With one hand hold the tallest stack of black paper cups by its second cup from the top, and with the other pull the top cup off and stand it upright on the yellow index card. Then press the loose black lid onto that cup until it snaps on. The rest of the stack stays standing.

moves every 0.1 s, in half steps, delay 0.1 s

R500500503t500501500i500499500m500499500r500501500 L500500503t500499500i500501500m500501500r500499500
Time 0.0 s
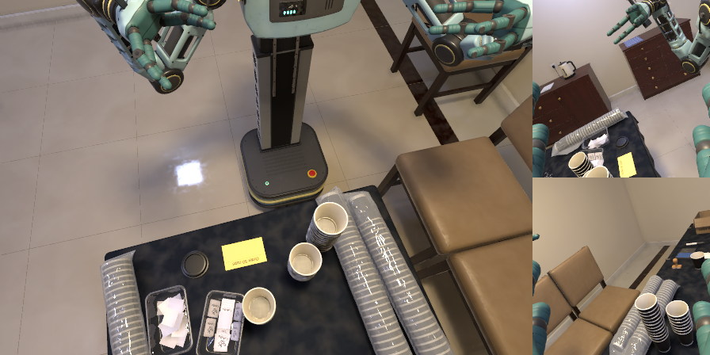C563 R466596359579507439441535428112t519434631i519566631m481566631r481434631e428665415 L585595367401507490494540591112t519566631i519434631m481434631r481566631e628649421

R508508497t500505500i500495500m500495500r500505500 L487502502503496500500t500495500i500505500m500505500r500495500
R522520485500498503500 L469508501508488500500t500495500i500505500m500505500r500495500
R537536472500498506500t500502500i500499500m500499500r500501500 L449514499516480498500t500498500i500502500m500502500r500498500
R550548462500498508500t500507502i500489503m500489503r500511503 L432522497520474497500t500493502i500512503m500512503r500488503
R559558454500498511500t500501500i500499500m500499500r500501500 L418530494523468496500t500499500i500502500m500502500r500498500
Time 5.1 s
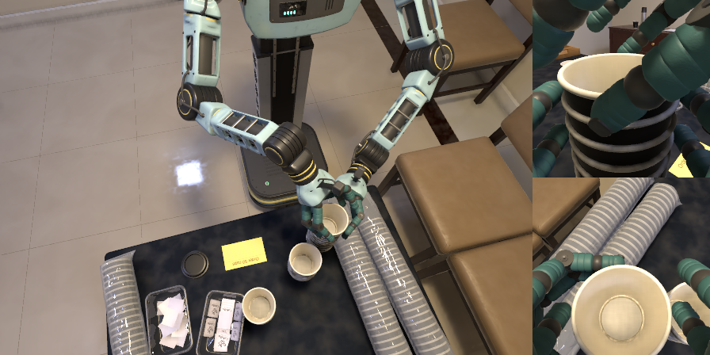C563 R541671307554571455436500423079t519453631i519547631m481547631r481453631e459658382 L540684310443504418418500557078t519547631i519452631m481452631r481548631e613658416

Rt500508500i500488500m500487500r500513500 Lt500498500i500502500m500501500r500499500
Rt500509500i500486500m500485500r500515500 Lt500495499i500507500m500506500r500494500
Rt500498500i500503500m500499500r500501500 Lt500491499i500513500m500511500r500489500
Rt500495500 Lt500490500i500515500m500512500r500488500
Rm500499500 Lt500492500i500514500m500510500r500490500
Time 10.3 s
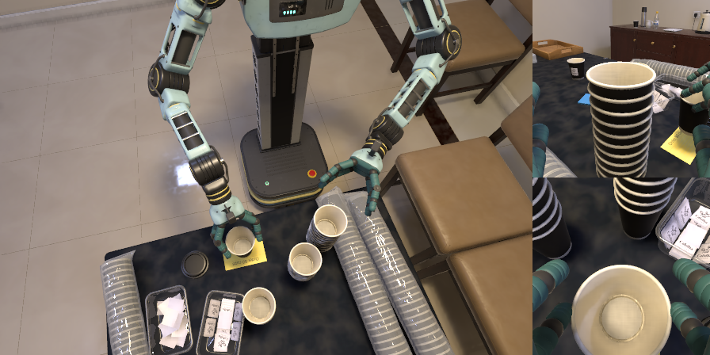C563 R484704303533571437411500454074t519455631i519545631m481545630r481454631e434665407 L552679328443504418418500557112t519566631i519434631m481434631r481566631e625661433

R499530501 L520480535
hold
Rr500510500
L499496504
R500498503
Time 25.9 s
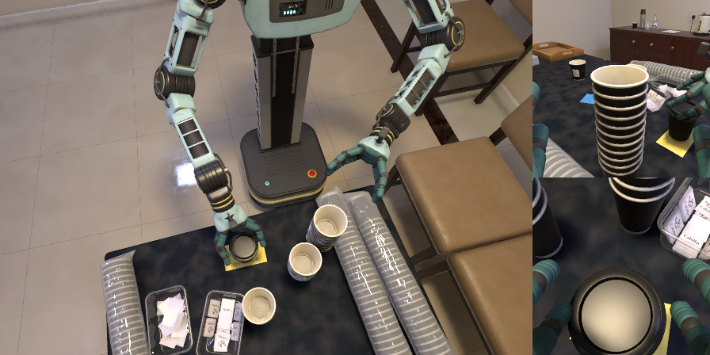C563 R485711300532571437411500455087t519448631i519551631m481548632r481452631e437667406 L556676333443504418418500557112t519566631i519434631m481434631r481566631e629660441

hold
R499492504t500490500i500510500m500511500r500487499
R497478509t500486500i500515500m500515500r500485500
R493460516r500489500
R488446524e478494515
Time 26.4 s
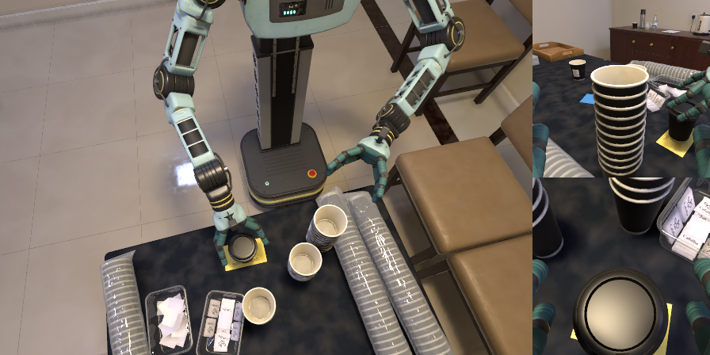C563 R485709301532571437411500455112t519436631i519564631m481564631r481435631e436667406 L556676333443504418418500557112t519566631i519434631m481434631r481566631e629660441

R484434534m500502500
R479426546
R475420553
R472422559
R472428559
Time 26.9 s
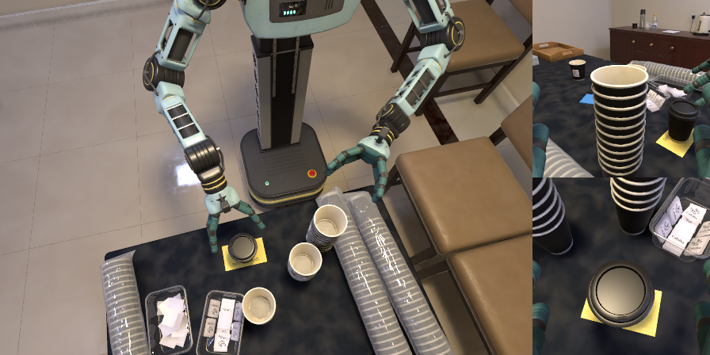C563 R481696308532571437411500455112t519434631i519567631m481566631r481434631e430665411 L556676333443504418418500557112t519566631i519434631m481434631r481566631e629660441

R476438555
R480452545
R490470529
hold
hold
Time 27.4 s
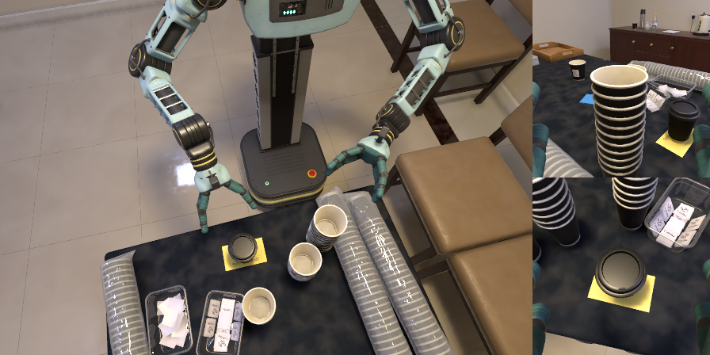C563 R477686317532571437411500455112t519434631i519567631m481566631r481434631e421660417 L555676333443504418418500557112t519566631i519434631m481434631r481566631e629660441

R500498503
hold
hold
hold
hold
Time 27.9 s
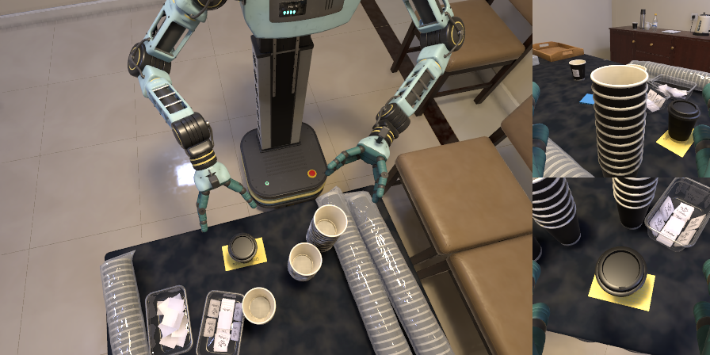C563 R477686317532571437411500455112t519434631i519567631m481566631r481434631e421659417 L555676333443504418418500557112t519566631i519434631m481434631r481566631e629660441

hold
hold
hold
hold
hold
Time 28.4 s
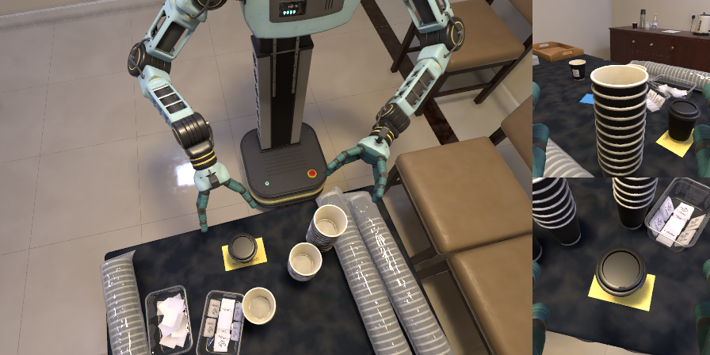C563 R477686317532571437411500455112t519434631i519567631m481566631r481434631e421659417 L555676333443504418418500557112t519566631i519434631m481434631r481566631e629660441

done
